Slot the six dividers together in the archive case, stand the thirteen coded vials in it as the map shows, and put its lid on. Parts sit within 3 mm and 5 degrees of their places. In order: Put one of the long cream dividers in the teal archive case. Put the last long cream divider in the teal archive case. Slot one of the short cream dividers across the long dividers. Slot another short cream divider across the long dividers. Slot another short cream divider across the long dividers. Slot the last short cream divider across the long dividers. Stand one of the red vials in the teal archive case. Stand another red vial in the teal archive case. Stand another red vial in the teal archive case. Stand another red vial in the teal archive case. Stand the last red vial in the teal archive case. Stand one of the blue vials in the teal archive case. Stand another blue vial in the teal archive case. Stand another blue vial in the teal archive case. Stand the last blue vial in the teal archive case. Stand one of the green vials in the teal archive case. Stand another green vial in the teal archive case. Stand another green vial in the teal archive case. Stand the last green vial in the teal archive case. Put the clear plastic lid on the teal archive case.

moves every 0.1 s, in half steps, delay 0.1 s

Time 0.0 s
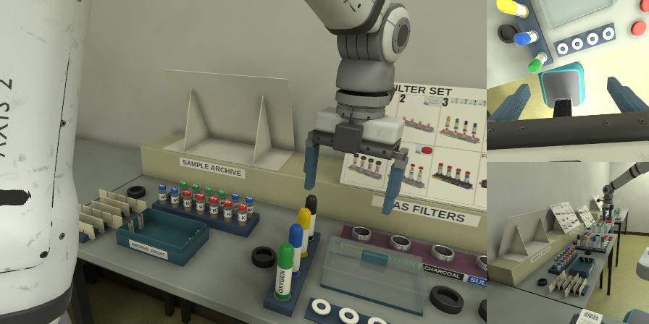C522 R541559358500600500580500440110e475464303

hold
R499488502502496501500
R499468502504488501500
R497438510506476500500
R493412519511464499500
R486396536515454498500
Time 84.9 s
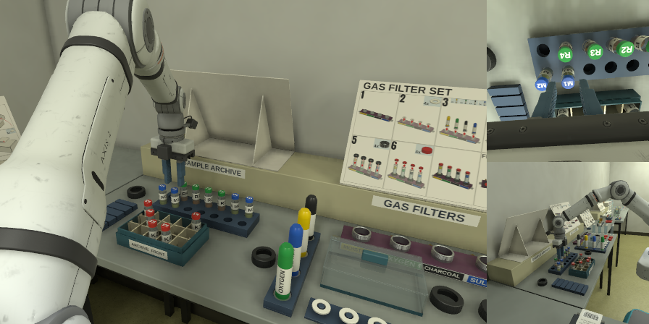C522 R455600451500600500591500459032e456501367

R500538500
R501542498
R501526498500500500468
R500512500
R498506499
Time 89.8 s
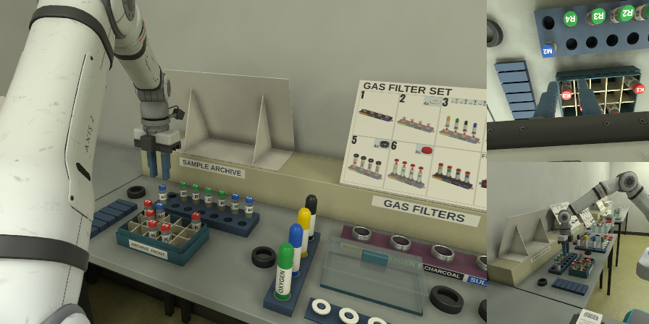C522 R447592444500600500591500459032e453491359

R489542561
R493538533
R496526513
R499512502
R500506500
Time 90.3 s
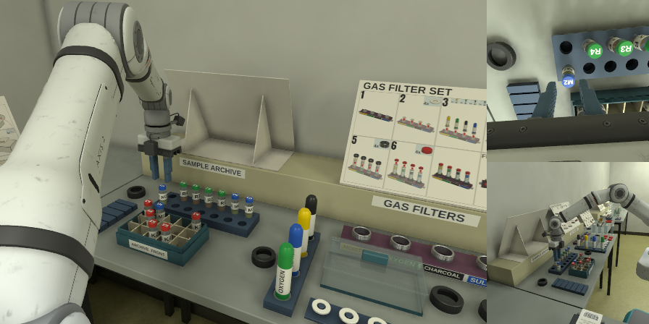C522 R445599455500600499591500459032e451504370

hold
R501500498
hold
hold
R501520498
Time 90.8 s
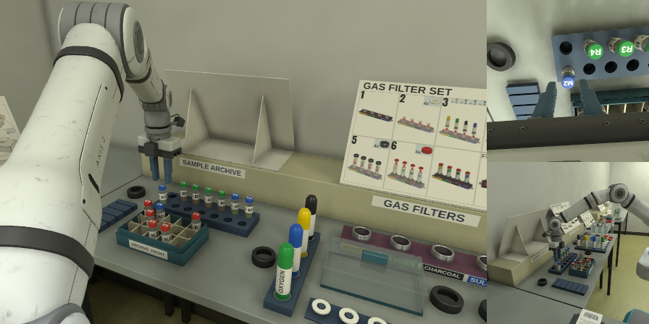C522 R445600455500600500591500459032e451505370

R501538498
R501540498
R500526500502500501468
R500514500
R500506500500500500500
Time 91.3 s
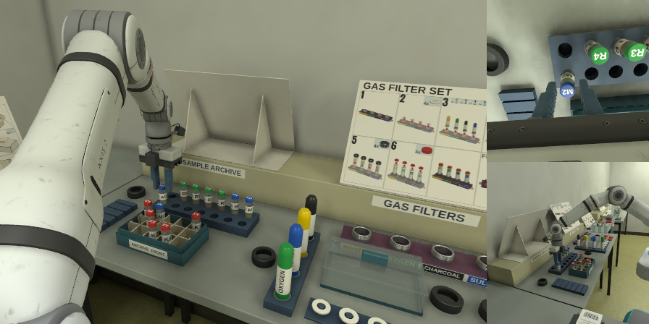C522 R445607455500600500591500459028e451507371

hold
hold
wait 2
R500486500
R501468498
R499438496
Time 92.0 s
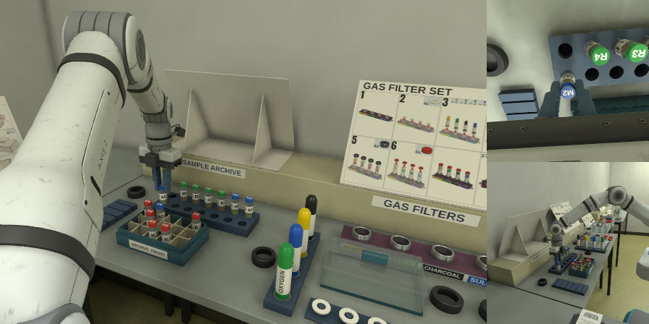C522 R445607455500600500591500459021e451507371

R497420489
R490414468
R483426441
R475452416
R473478403
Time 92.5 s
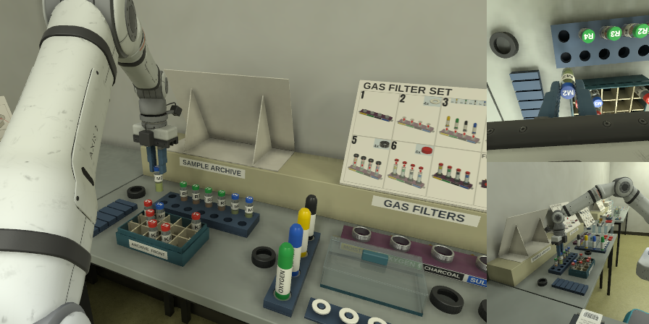C522 R444589449500600500591500459021e451495362

R472496399
R472500401
R472500407
R476500421
R484500444
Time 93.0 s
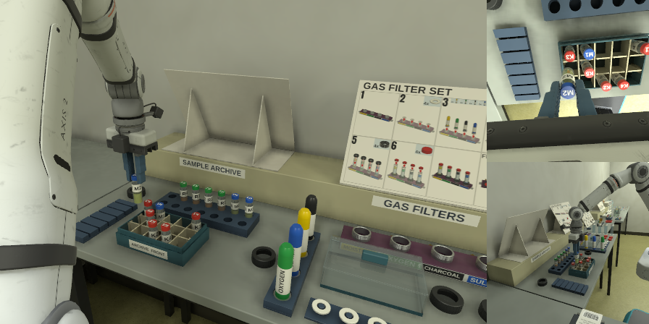C522 R437587426500600501591500459021e448480345

R493500467
R496500486
R497500495
R499500498
hold
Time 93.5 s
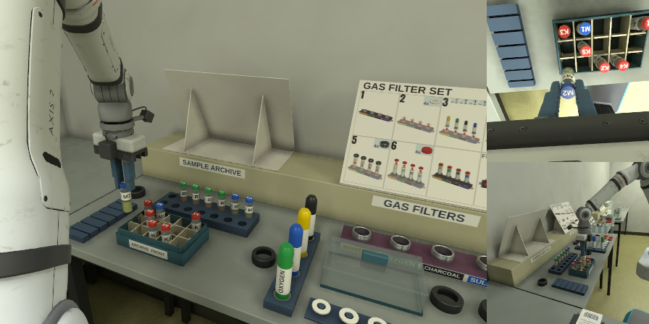C522 R434587416500600500591500459021e448476339

hold
R501528498
R501558498
R500584500
R499586502
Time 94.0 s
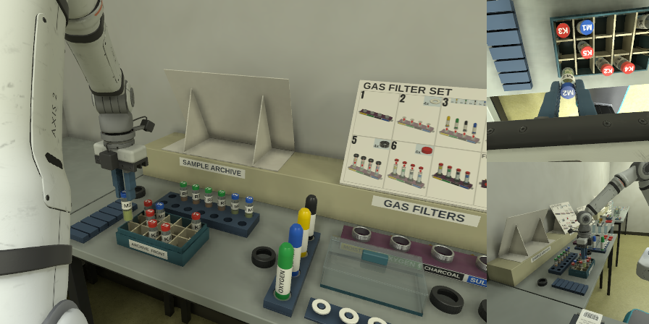C522 R434594415500600500591500459021e447478342

R500568500
R500542500
R500520500
R501510498500500500510
R500504500500500500506
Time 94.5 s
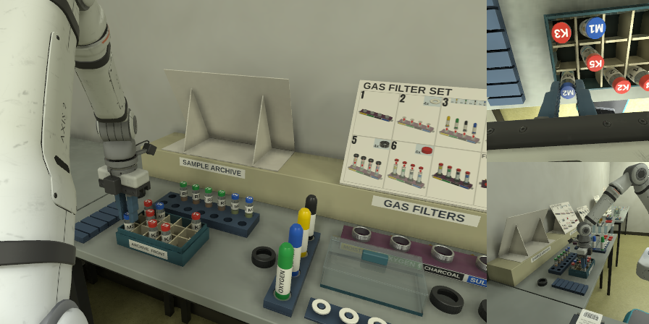C522 R434607415500600500591500459021e446483349

hold
hold
hold
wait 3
R500484500
R502464501500500500505
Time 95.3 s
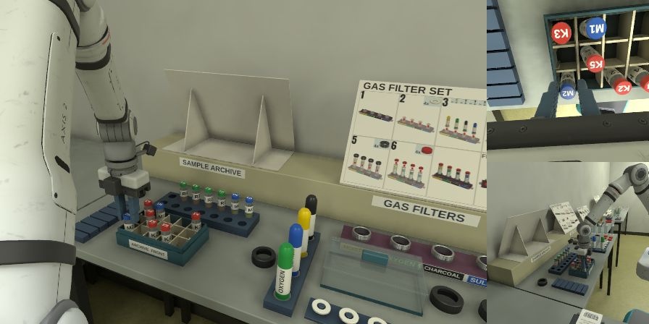C522 R434608415500600500591500459027e446484350

R508434502
R520416503
R546420513
R573442522
R595470533
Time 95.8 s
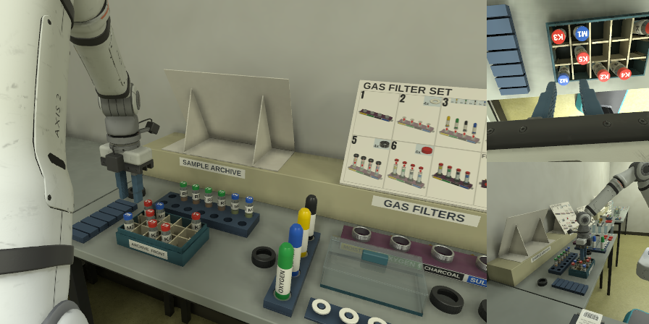C522 R437594416500600500591500459032e449478342

R602490535
R607498534
R606500536
R607500534
R607502534
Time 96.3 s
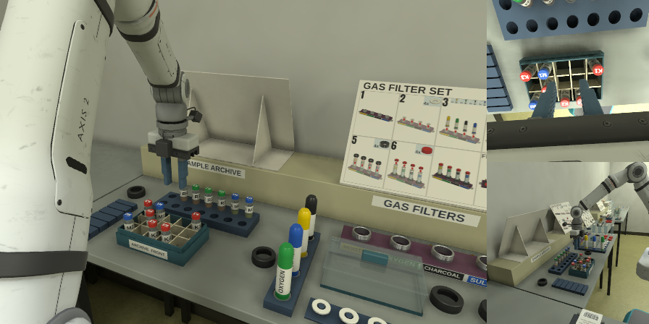C522 R464588425499600500591500459032e460480346

R607504534
R606508536
R604514535
R603520533
R591532530
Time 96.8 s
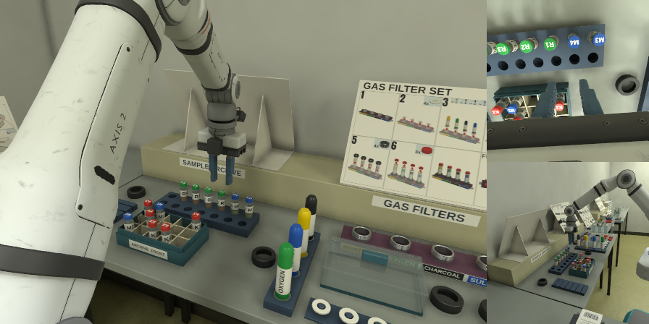C522 R491590434499600500591500459032e473488354

R574542525
R544540514
R519530505
R504516501
R500508500
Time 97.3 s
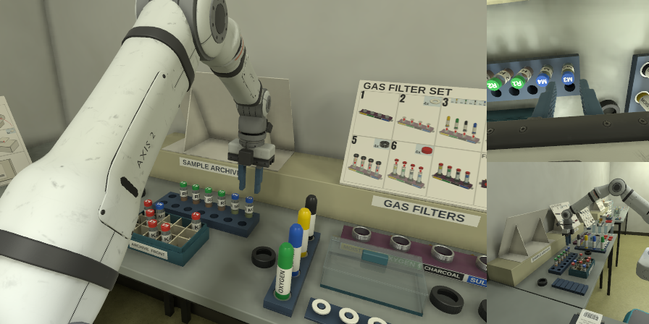C522 R507599439500600500591500459032e481497360

hold
hold
hold
hold
R499522502
R499540504
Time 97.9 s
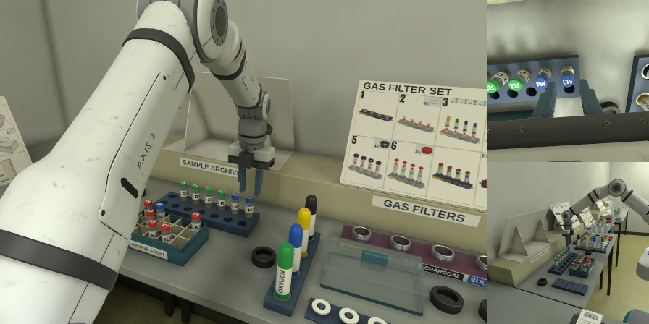C522 R507600439500600500591500459032e481497361

R499544504
R499528502500500500468
R501512498
R501506498
hold
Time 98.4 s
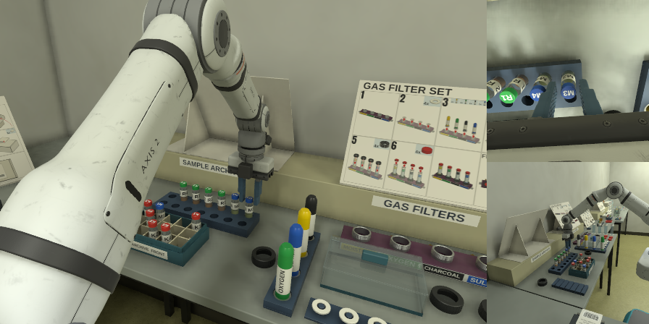C522 R507607440500600500591500459027e482501363

hold
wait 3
R500486500
R498468499
R489438495
R474422489
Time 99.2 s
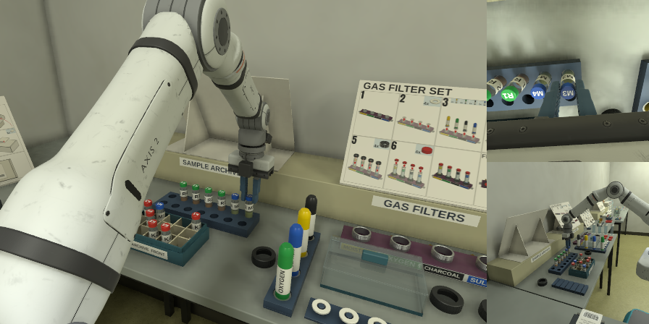C522 R507605440500600500591500459021e482500362

R449424475
R424442467
R407460460
R404474457
R402484456
